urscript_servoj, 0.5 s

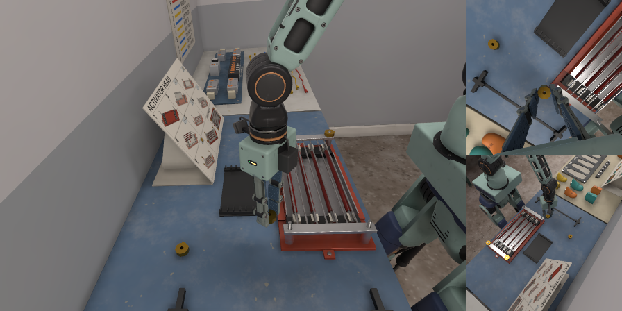R joints -8 26 -3 123 4 31 39, 427 40 125, 1 1 -100, -60 -80 -1, 29. Torso joints 403. Base. Camera 451 459 564, 8 -82 -57, -100 -4 -8
servoj([-0.1362, 0.4509, -0.0484, 2.1476, 0.0620, 0.5382, 0.6871])
rq_move(202)
set_torso([0.403])
set_base([0.000, 0.000, 0.0000])

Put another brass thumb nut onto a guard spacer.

servoj([-0.1245, 0.3872, -0.0538, 2.3057, 0.0576, 0.4560, 0.6654])
rq_move(217)
set_base([0.000, 0.000, -0.0001])
